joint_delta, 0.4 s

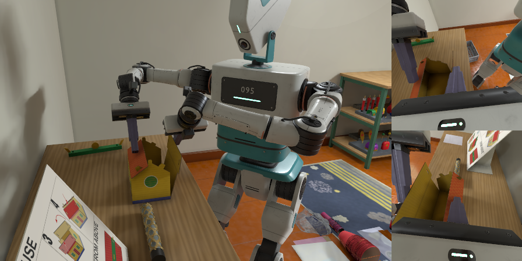R joints 108 93 -103 128 -77 50 -16, 437 -266 140, 49 52 -70, 73 -69 0, 0. L joints 85 5 -78 84 -61 72 -54, 326 -176 149, -45 -56 -70, -78 63 0, 0. Torso joints 256. Base. Camera 1148 394 579, -80 -48 -36, -52 86 1

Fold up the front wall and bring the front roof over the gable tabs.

R499499499498501501498500 L508470503445507526470500 B500500500
